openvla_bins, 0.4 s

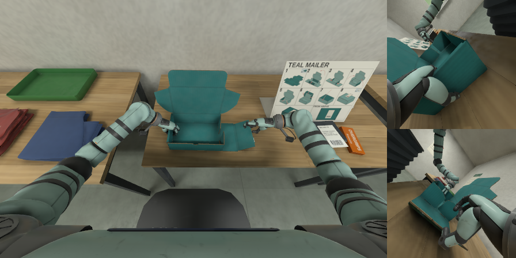R 264 5 628, -53 40 75, -84 -37 -40, 29, tips 13 11 90, 13 69 91, 5 36 62. L -111 26 670, 5 53 85, -100 5 3, 5, tips 12 -29 103, 18 -46 101, 3 -47 98. Base. Head 0 52. Camera 595, 0 -53 -85

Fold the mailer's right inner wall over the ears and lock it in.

135 128 130 128 137 122 89 127 127 128 128 128 128 128 128 128 128 128 128 128 128 128 0 128 128 128 128 128 128 128 128 128 128 128 128 128 128
